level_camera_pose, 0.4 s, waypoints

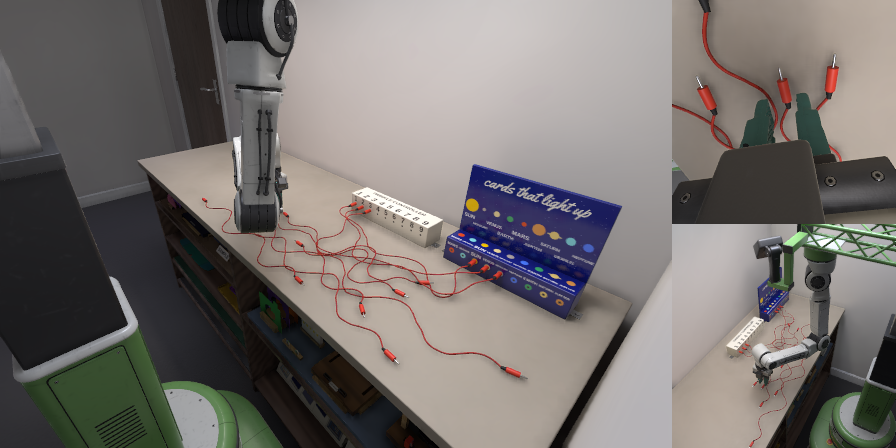R -204 532 1024, 0 100 0, 74 0 67, 25. Base. Camera 576, 0 50 87, 100 0 0
R449633506500600500574500567025 B500500500

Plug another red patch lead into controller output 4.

R449640506500600500571500571025
